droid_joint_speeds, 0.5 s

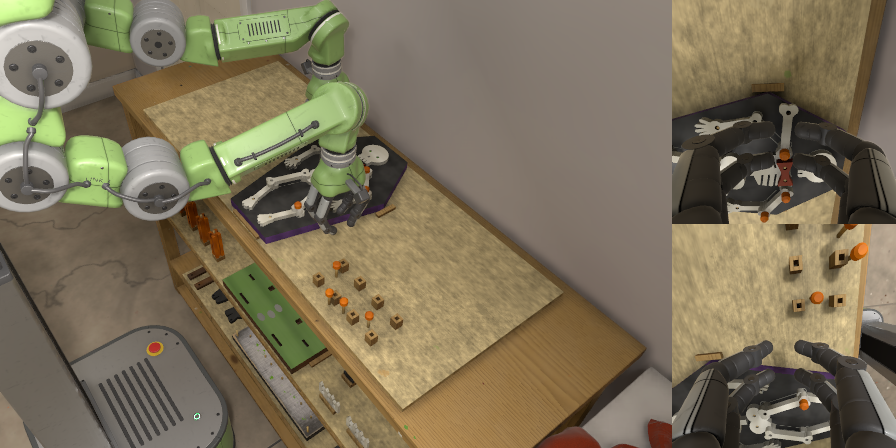R joints 13 -22 72 56 131 133 -57, 466 -288 85, 1 0 -100, -100 9 -1, 23, tips 19 -19 147, 18 20 146, -18 20 146, -18 -19 146. L joints -25 42 16 36 145 110 -14, 622 -56 76, 5 -3 -100, 100 -5 6, 19, tips 19 18 131, 18 -17 130, -18 -17 131, -18 18 130. Torso joints 793. Base. Camera -20 -911 893, 42 55 -72, 80 -60 2

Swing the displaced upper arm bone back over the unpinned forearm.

[0.27, -0.10, -0.11, 0.22, -0.01, 0.02, 0.57, 0.82, 0.000, 0.000, 0.000, 0.000, 0.000, 0.000, 0.000, 0.000, 0.000, 0.000, 0.000, 0.000, -0.02, 0.15, -0.18, -0.13, 0.10, -0.22, 0.04, 0.85, 0.000, 0.000, 0.000, 0.000, 0.000, 0.000, 0.000, 0.000, 0.000, 0.000, 0.000, 0.000, 0.000, 0.000, 0.000, 0.000]
